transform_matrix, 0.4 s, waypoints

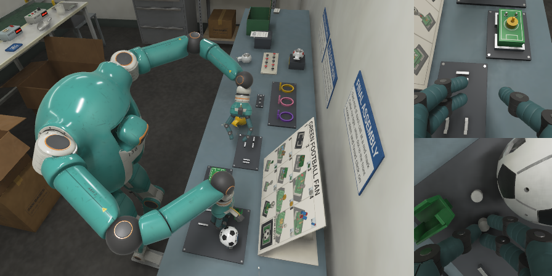R 520 -179 29, 0 0 -100, -49 -87 0, 1, tips 0 -11 145, 12 13 147, -12 3 144. L 518 168 107, 0 -58 -82, -100 -1 0, 37, tips 0 28 145, 12 -26 147, -12 -27 147. Base. Camera 619 -634 936, -20 67 -72, 97 23 -6
right matrix: 0.871 -0.492 -0.003 0.520 -0.492 -0.871 -0.001 -0.179 -0.002 0.002 -1.000 0.029; gripper: 0.001; thumb: 0.000 -0.011 0.145; index: 0.012 0.013 0.147; middle: -0.012 0.003 0.144
left matrix: 0.007 -1.000 0.005 0.518 -0.816 -0.009 -0.579 0.168 0.579 0.000 -0.816 0.107; gripper: 0.037; thumb: 0.000 0.028 0.145; index: 0.012 -0.026 0.147; middle: -0.012 -0.027 0.147
base: 0.000 0.000 0.000

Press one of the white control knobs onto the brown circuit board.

right matrix: 0.999 -0.045 0.000 0.512 -0.045 -0.999 0.000 -0.158 0.000 0.000 -1.000 0.067; gripper: 0.000; thumb: 0.000 -0.004 0.142; index: 0.012 0.003 0.144
left middle: -0.012 -0.026 0.147
